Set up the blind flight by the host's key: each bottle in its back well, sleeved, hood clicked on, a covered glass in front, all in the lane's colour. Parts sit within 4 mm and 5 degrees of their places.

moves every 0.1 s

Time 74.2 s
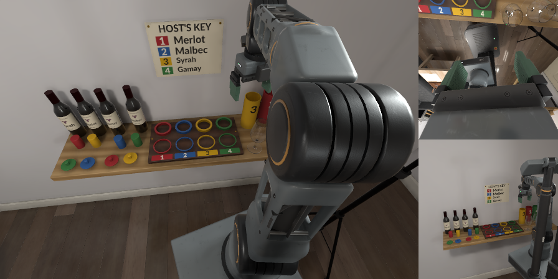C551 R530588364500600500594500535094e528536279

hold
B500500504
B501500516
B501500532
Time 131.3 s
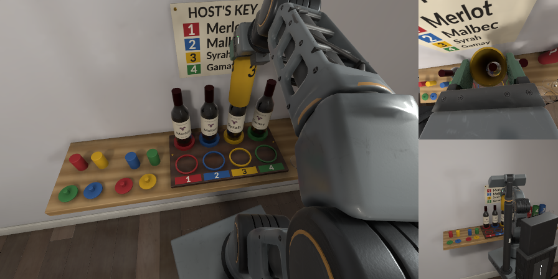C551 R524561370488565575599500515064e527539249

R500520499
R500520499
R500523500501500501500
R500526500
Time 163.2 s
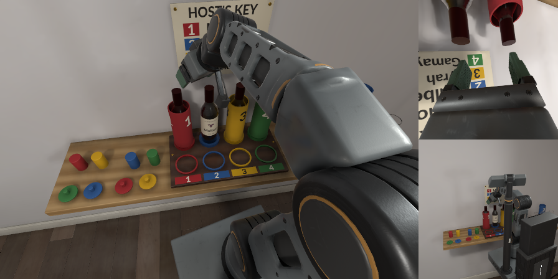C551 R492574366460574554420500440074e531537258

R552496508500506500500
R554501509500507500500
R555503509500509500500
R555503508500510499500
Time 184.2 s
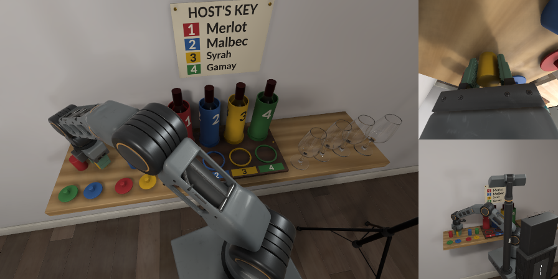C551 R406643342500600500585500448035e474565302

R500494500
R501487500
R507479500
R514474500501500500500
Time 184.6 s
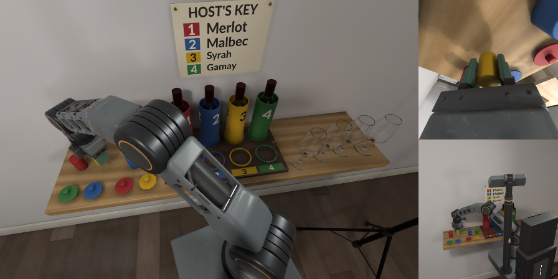C551 R408637342500600500585500448035e477563301

R527471501501499499500
R538471501501498499500
R544473501502497498500
R546476501503496498500
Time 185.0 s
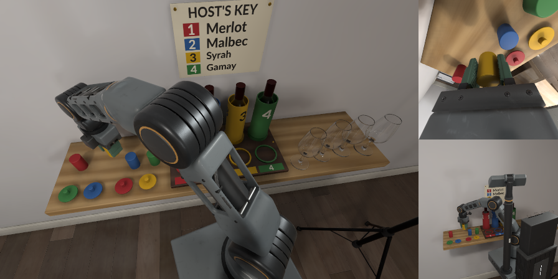C551 R425625342501600503587500451035e489551296

R547478502503496498500
R548477502503496497500
R547477501504496497500
R547478501504495498500
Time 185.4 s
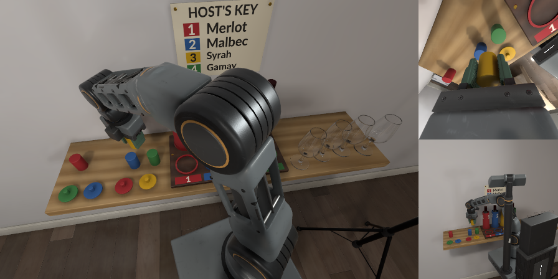C551 R446615342504600509590500457035e505541288

R547478502503495498500
R548478502503496497500
R547478501504496497500
R547477501504495498500
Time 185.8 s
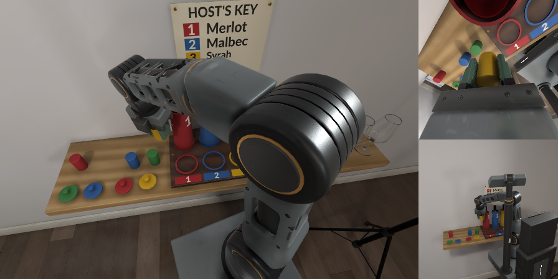C551 R467605343506599514593500463035e520537278

R547477502504495498500
R548477502504496498500
R547478502504496498500
R547478504504495498500
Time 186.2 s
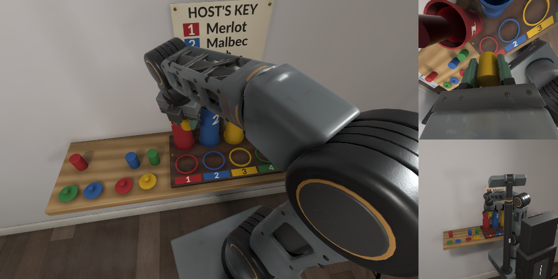C551 R487595343506598521595500470035e531536266

R546477508504495498500
R545477513504496498500
R542478521504496498500
R539479527503496499500
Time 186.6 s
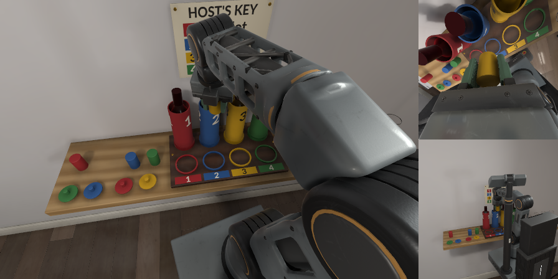C551 R507585350506596527597500477035e533537257

R536481533503497499500
R532482536503497499500
R527485533502498499500
R522488527
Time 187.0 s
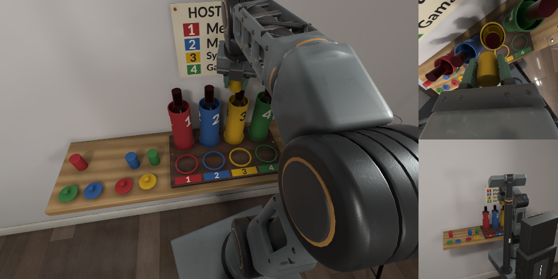C551 R520578363506595529598500480035e528536264

R515491520
R510494514
R505497507
R502499502501500500500
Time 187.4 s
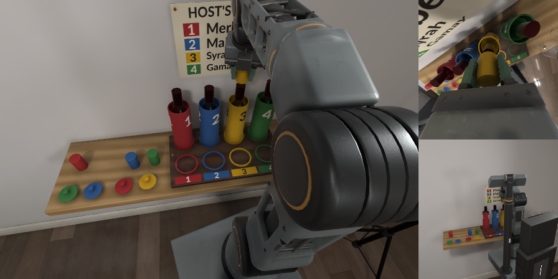C551 R524576368506595530598500480035e527536270

R500500500
hold
hold
hold
hold
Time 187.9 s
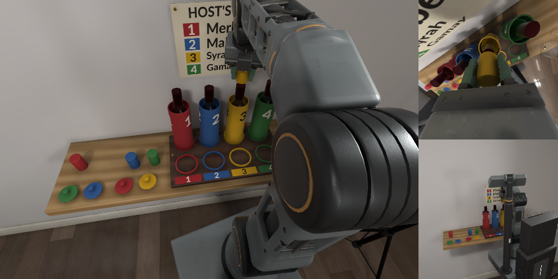C551 R524576368506595530598500480035e527536269

R500504500
R500509500
R500510500
R500509500
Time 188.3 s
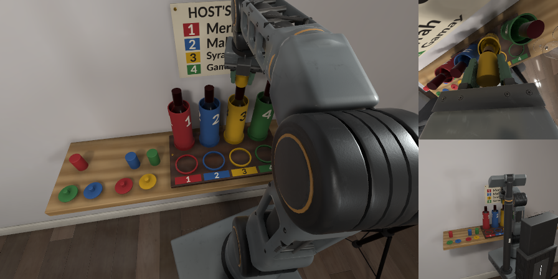C551 R524579368506595530598500480035e527536269

R500507500
R500504501
R500502502499500500500
R501501504497500500500
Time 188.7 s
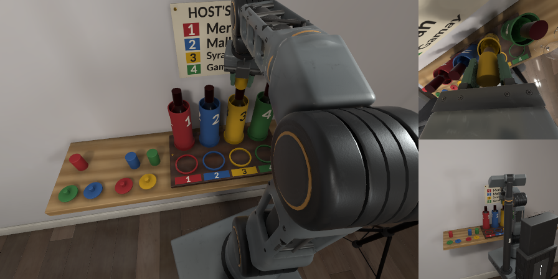C551 R524581369506595530598500480035e527536270

R501501504495500501500
R501501504492500502500
R500502503490500502500
R500504502490500502500
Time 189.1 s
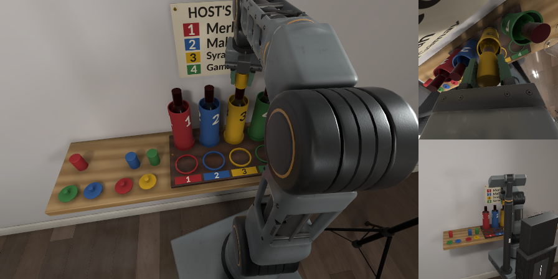C551 R524582370504599516598500480035e527536277

R500504501490500502500
R500505501489500502500
R500505500491500501500
R500503499493500501500
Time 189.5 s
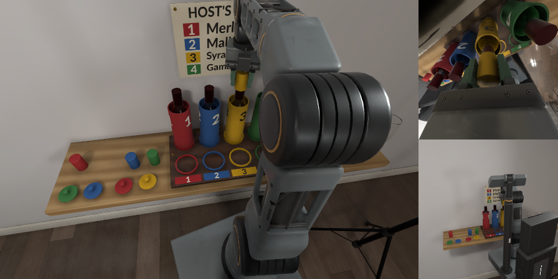C551 R524584370501600502598499480035e527537284

R500501499
hold
hold
R500505500
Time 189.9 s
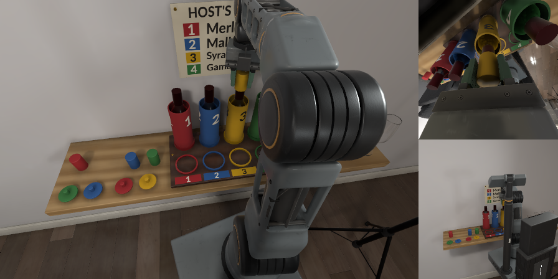C551 R524584370500600500598500480035e527537286

R500510500
R500514500
R500515500
R500515500
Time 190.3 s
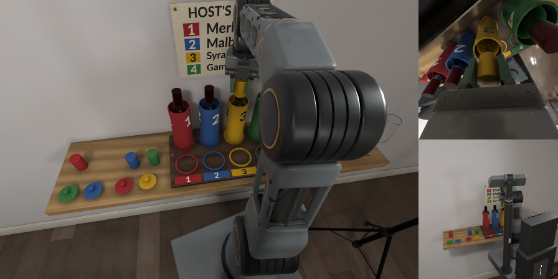C551 R524591370500600500598500480035e527537286

R500514500
R500511500
R500508500
R500509500
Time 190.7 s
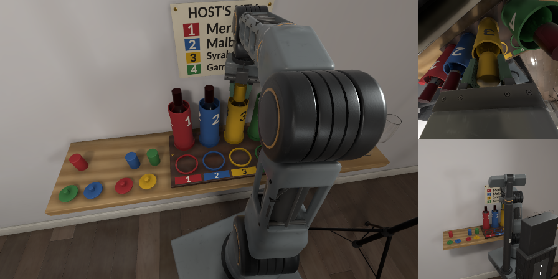C551 R524594370500600501598500480035e527537286

R500513500
R500515500
R500516500
R500515500
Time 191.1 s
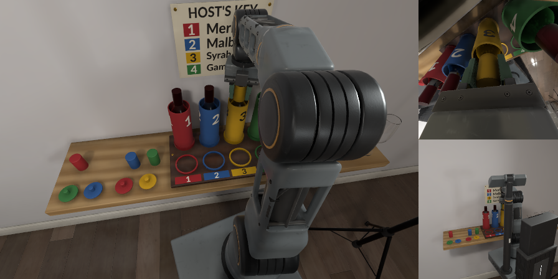C551 R524595371500600501598500480036e527537286

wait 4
R500507500
R500504500
R500500500
R500497500
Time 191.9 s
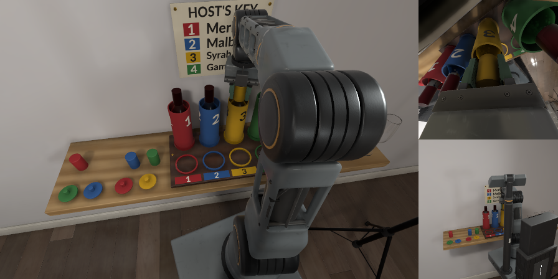C551 R524595370500600501598500480035e527537286

R500496499
hold
hold
R500497500
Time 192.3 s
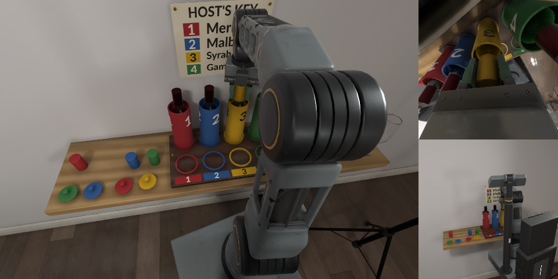C551 R524595370500600501598500480035e527537286

hold
hold
hold
R500500499
R500502499499500500513
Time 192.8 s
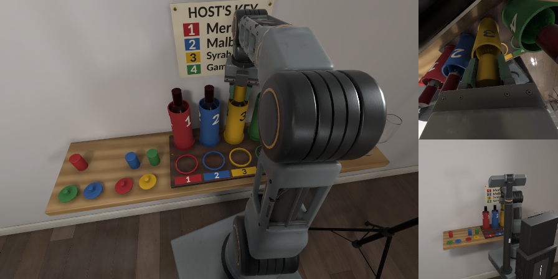C551 R524596370500600500598500480035e527537286

hold
hold
hold
hold
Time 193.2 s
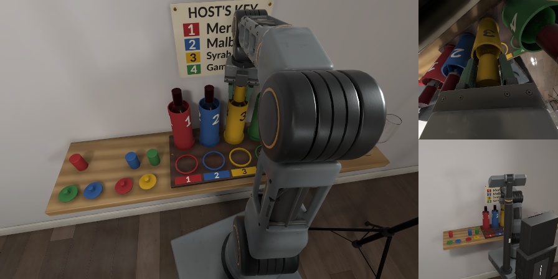C551 R524595370500600500598500480046e527537286

hold
hold
hold
R500494500
R500486500
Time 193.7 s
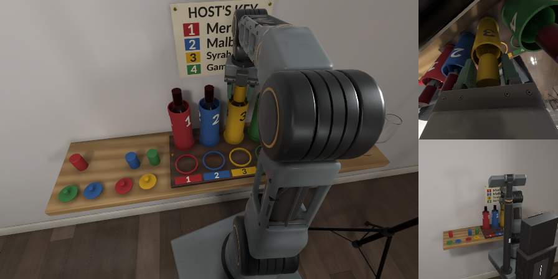C551 R524595370500600499598499480048e527537286

R500475500
R499466500
R495465495500499500500
R490469488
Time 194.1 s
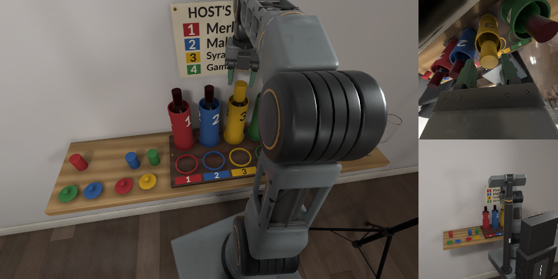C551 R523581369500600500598499481048e526537285

R480481478500498500500
R471496469500496500500
R467507465500493500500
R465513465500491500506
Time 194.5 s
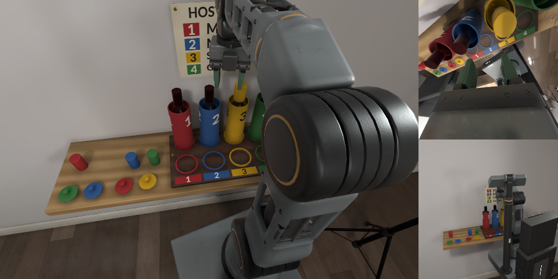C551 R511578357501600500599499487048e527536274

R463517470500490501500
R460519474499488501500
R456520480499487500500
R453520486500488500500
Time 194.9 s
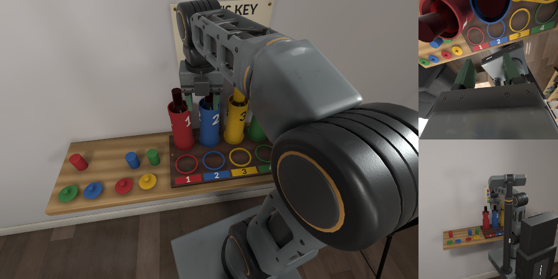C551 R494586346501600500600499504054e528536269

R452521492500488501500
R452521496500487501500
R452520498500487501500
R451520499499488501500
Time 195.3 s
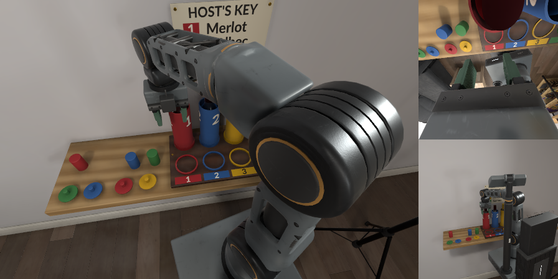C551 R472595343501600500597499523054e523536276

R451521499499488500500
R451521498500487500500
R451521498500487501500
R451521498500488501500
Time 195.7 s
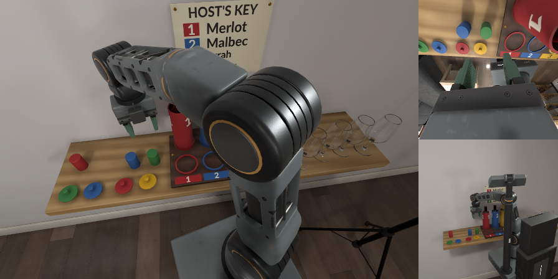C551 R451603342501600500591499541054e511539286

R451521499500488501500
R451521498500487501500
R451521498500487501500
R451521499500487501500
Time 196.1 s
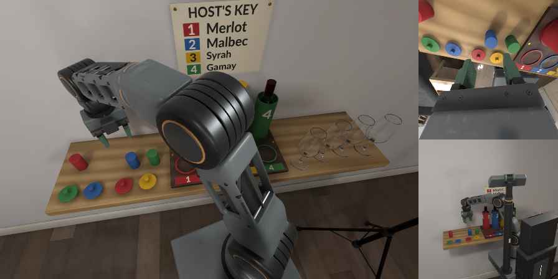C551 R430612341501600500582500558054e496546293

R451521499500488501500
R451522498500489501500
R451522498500490500500
R452521499500492500500
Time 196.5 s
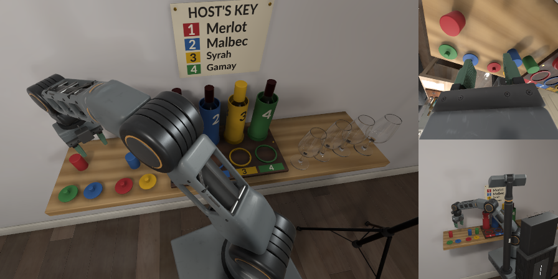C551 R408621341501600500571500571054e480558298

R455520499500494501500
R459518499500496501500
R470514499
R483509500
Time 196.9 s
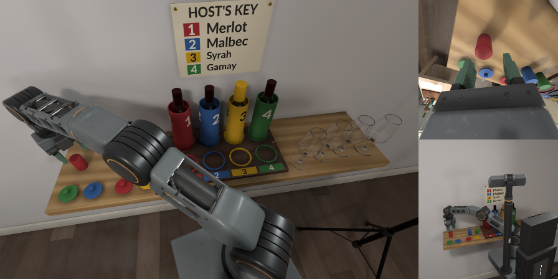C551 R391628340501600500566500575054e466576301

R493503500
R497501500
hold
hold
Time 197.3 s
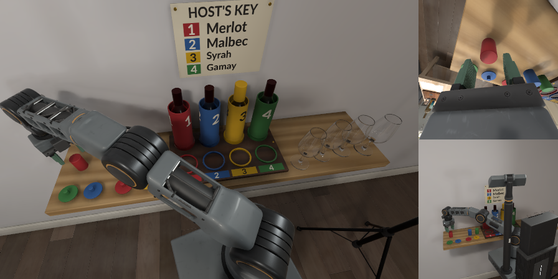C551 R389629340500600500566500575054e464580302

hold
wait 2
R501504501
R501510502
R500517502
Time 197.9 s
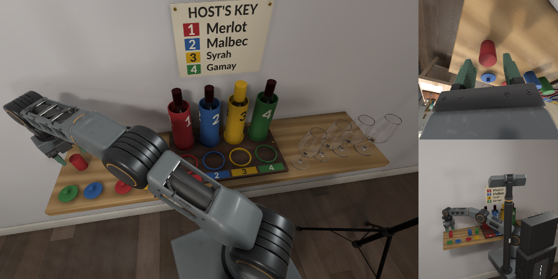C551 R389632341500600500566500575054e464579302

R500523501
R500523500
R500520500
R500515500
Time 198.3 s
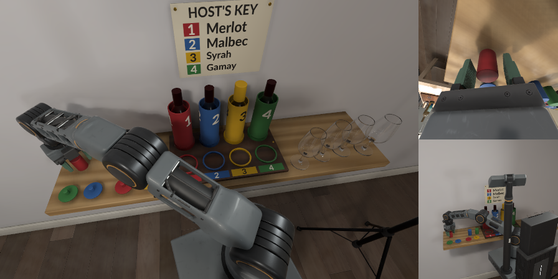C551 R389642341500600500566500575054e464581303

R500510500
R500505500
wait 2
R500500500500500500460
R500500500500500500460
R500500500500500500460
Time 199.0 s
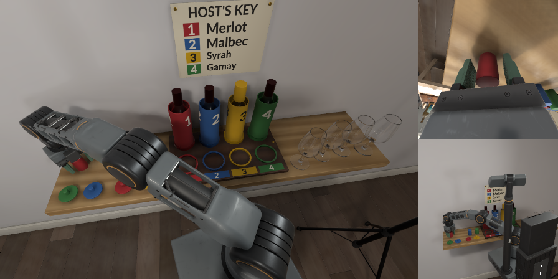C551 R389644341500600500566500575054e463582303

hold
hold
R500499500500500500460
R501499500500500500461
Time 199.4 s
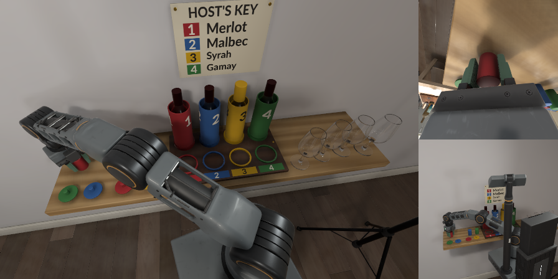C551 R389643341500600500566500575036e463582303

R501500500
R500500500
hold
hold
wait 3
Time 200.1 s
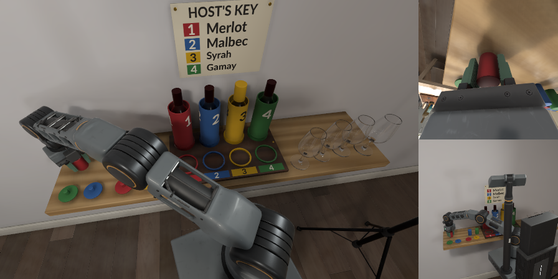C551 R389643341500600500566500575036e463582303

R500494500
R500487500
R502478500
R504470501
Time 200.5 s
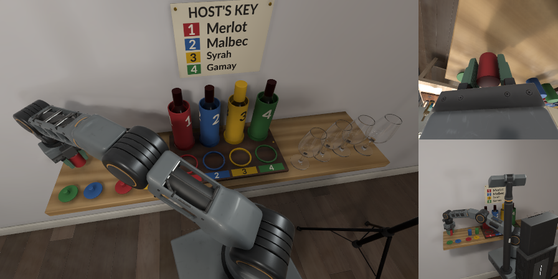C551 R390636341500600500566500575036e464580302

R509460502
R515456504501501500500
R523456506501503501500
R530460507502505502500
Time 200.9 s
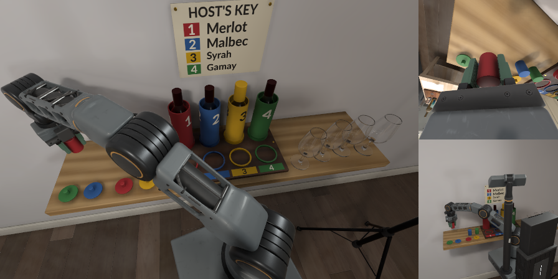C551 R398617343499600501569500573036e470570301

R536465509503506503500
R540470510503508503500
R542474511503509503500
R544476511504509503500
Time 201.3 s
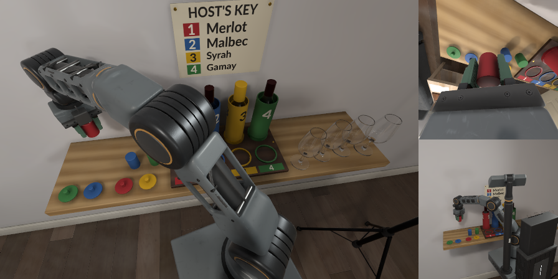C551 R415605347494600507577500564036e486553297

R544477511505509503500
R544476512504509503500
R544476512504509502500
R544477512505509502500
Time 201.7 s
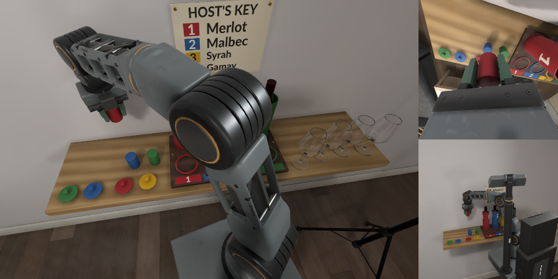C551 R435594352491598515585500553036e503543291

R544477511505509502500
R545476511504509502500
R545476512504509502500
R544476512505508502500
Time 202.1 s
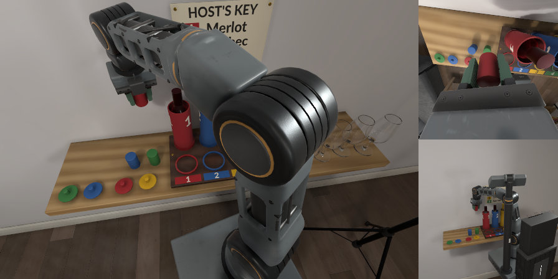C551 R455584356489597523591500541036e516538283

R544476512505508501500
R543477511504507501500
R538482509502504501500
R531488508501502500500
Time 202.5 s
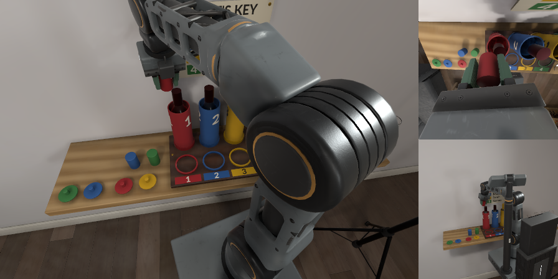C551 R473575361490595529594500533036e524536276

R520497506
R511504503
R505504501
R501502500500501500500
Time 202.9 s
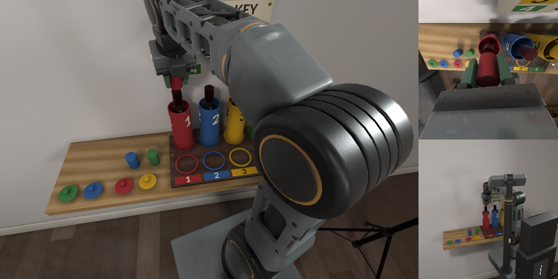C551 R478576362490595529595500532036e525536275

hold
hold
hold
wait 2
R500504501
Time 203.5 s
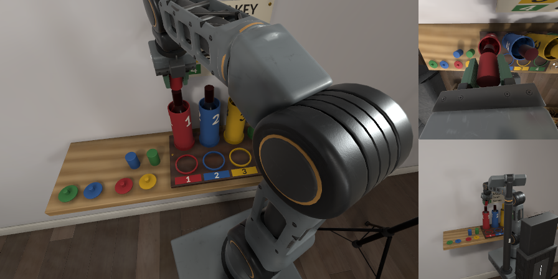C551 R478576362490595529595500532036e525536275

R499508502
R499510501
R500509500
R500507500
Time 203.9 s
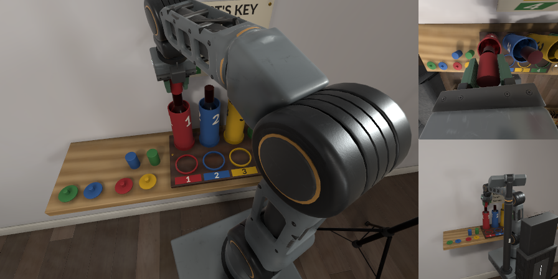C551 R478580362490595529595500532036e525536275

R500504502
R499502503
R499501503498500499500
R499501503495500498500
